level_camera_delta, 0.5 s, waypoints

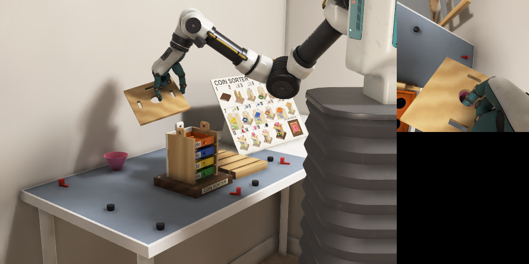R -84 245 1454, 14 94 31, -91 24 -33, 37, tips 16 12 125, 15 82 126, 7 45 63, -10 43 56, -22 42 51. Base. Camera 516, 0 24 97, 100 1 0

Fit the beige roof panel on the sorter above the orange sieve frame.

R573535486447459489484t501518498i502482498m500500500r500500500l501499501 B500500500
